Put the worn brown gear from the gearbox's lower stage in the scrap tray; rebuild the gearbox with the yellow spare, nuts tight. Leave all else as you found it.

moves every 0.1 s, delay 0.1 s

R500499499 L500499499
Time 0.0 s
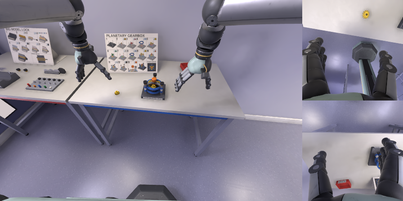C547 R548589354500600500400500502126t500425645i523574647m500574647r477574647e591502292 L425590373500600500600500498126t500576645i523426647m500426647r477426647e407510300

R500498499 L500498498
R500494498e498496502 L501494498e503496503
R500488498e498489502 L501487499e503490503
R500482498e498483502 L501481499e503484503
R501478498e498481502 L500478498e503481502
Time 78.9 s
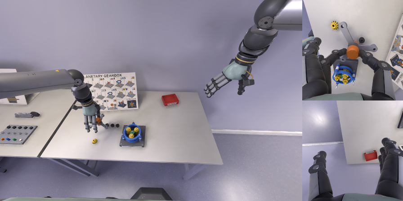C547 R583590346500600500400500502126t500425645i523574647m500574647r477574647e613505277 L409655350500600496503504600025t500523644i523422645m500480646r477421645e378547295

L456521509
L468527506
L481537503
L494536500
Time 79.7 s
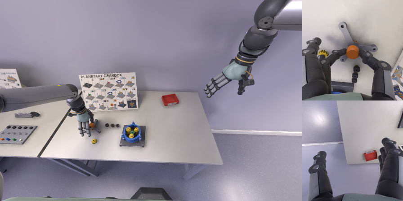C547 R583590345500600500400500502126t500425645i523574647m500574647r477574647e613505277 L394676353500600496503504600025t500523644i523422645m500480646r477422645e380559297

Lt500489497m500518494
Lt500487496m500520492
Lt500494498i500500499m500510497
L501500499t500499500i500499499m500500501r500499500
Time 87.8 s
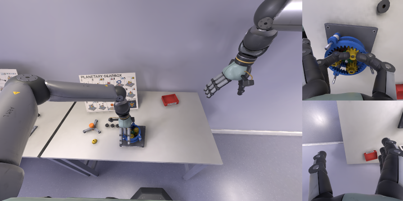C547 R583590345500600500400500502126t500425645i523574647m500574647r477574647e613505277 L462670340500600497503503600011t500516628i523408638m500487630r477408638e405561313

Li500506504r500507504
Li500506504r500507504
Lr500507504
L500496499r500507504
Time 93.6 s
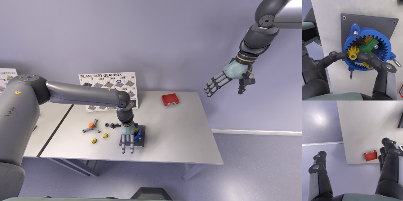C547 R583589345500600500400500502126t500425645i523574647m500574647r477574647e612505277 L468668328500600497503503600019t500519629i523398629m500482631r477400631e406561314

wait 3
Lt500501501
hold
Lt500498500m500502500r500497498
Lt500495500m500505500
hold
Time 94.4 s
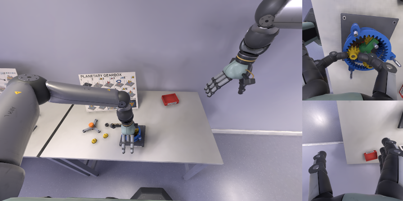C547 R583589346500600500400500502126t500425645i523574647m500574647r477574647e612505277 L468668328500600497503503600017t500519629i523398629m500484631r477399630e406561314

Lt500496500m500505500
Lt500501500m500501500
Lt500499499i500501501m500504498r500501501
Lt500497497i500506505m500508495r500506505
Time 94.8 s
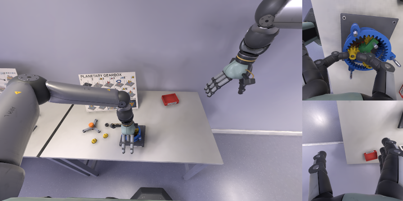C547 R583589345500600500400500502126t500425645i523574647m500574647r477574647e612505277 L468668328500600497503503600013t500517629i523398629m500486631r477398629e405561314

Lt500494496m500510494
Lt500495497i500506505m500509495r500506505
Lt500494497i500506505m500509496r500506505
Lt500495498i500507505r500506505
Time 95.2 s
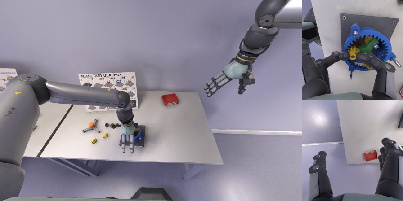C547 R583589345500600500400500502126t500425645i523574647m500574647r477574647e612505277 L468668328500600497503503600011t500516628i523404635m500488629r477404635e406561314

Li500507505r500507505
Li500507504r500506504
Li500507504
Li500506504r500504502
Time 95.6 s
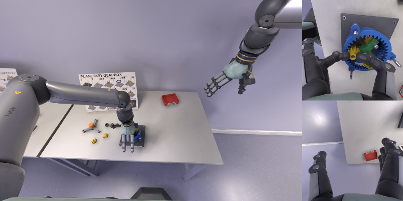C547 R583589345500600500400500502126t500425645i523574647m500574647r477574647e612505277 L468668328500600497503503600011t500516628i523413641m500488630r477411640e406561314

L500496499i500507504r500504502
L500486499
L498475499i500502501r500505502
L495470500i500501500r500505502
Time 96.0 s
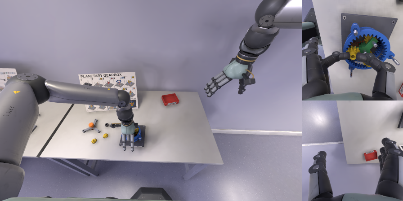C547 R583589345500600500400500502126t500425645i523574647m500574647r477574647e612505277 L468664328500600497503503600011t500516628i523419644m500488630r477415642e404558313

L490473501
L480483503i500501500r500504502
L468492506i500503501
L457499509
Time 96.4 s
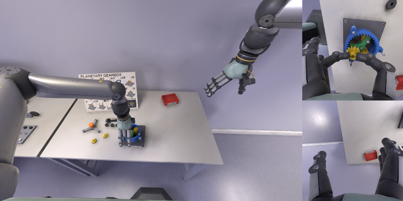C547 R583589345500600500400500502126t500425645i523574647m500574647r477574647e612505277 L462655330500600498503502600011t500516628i523420644m500488630r477421644e396553310

L451505510e470498481
L450514509e475501482
L456523508
L463533507
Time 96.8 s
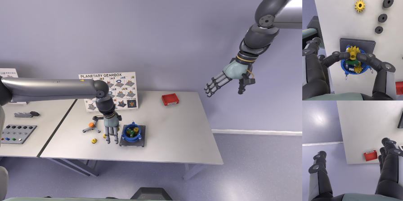C547 R583589346500600500400500502126t500425645i523574647m500574647r477574647e613505277 L442659334500600497503503600011t500516628i523422645m500488630r477422645e385554302

L470541506
L481545504
L492542501
L498533499
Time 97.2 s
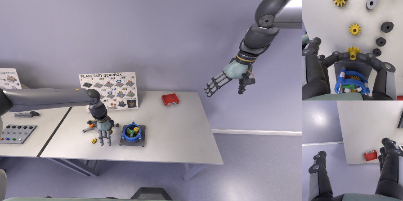C547 R583589346500600500400500502126t500425645i523574647m500574647r477574647e613505277 L431677337500600497503503600011t500516628i523422645m500488630r477422645e385563301

L500520498
L501508498
L500501499
hold
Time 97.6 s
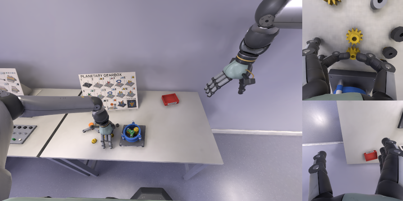C547 R583589345500600500400500502126t500425645i523574647m500574647r477574647e612505277 L431685337500600497503503600011t500516628i523422645m500488630r477422645e386567301

hold
Lt500496498m500506497
Lt500499500m500502500
Lt500501500m500499500
hold
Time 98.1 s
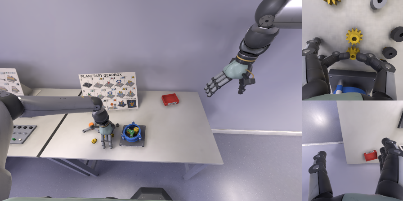C547 R583589346500600500400500502126t500425645i523574647m500574647r477574647e612505277 L431685337500600497503503600012t500516628i523422645m500487631r477422645e386567301

Lt500501500m500499499
Lt500501499
Lt500503500m500498500
Lt500504500m500498500
